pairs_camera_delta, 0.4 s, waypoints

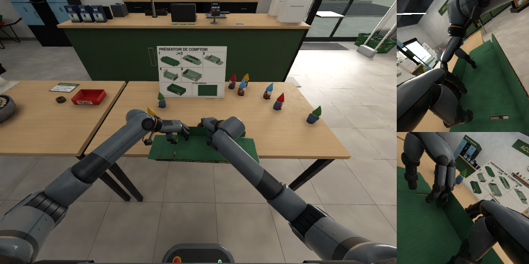R 40 13 738, -9 51 85, -46 -78 42, 96, tips 17 -13 121, 29 106 123, 6 107 125, -18 107 121. L -86 36 703, 19 59 78, -90 42 -10, 36, tips 17 -21 124, 26 -73 125, 6 -73 124, -15 -73 121. Base. Head 0 48. Camera 1344, 0 -67 -74

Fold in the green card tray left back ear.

R: position x=+2 y=+11 z=+12 rotation rx=+1.4 ry=-0.6 rz=+0.2 grip=-9 thumb thumb_x=+1 thumb_y=+6 thumb_z=+2 index index_x=-1 index_y=-8 index_z=+2 ring ring_x=+0 ring_y=-1 ring_z=+0 | L: position x=-42 y=+8 z=-13 rotation rx=-0.4 ry=+3.6 rz=+4.7 grip=+1 thumb thumb_x=+0 thumb_y=+0 thumb_z=+0 index index_x=+0 index_y=+0 index_z=+0 middle middle_x=+0 middle_y=+0 middle_z=+0 ring ring_x=+0 ring_y=+0 ring_z=+0 | base forward=+0 left=+0 turn_left=+0.0
